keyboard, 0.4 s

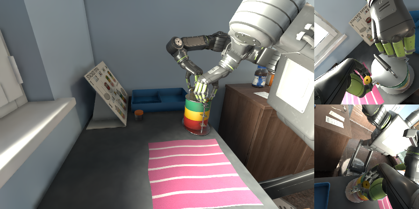R 181 243 749, 0 100 1, 87 0 -50, 20, tips 15 29 125, 21 63 125, 4 65 125, -12 60 122, -27 61 109. L 200 244 600, 1 100 -1, 100 -1 -1, 20, tips 16 -29 124, 22 -63 126, 4 -64 125, -13 -57 122, -28 -59 109. Base. Camera 420, 0 41 91, 100 1 0

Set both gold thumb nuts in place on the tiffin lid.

R> f2 e5 x15 L> f1 e5 x15
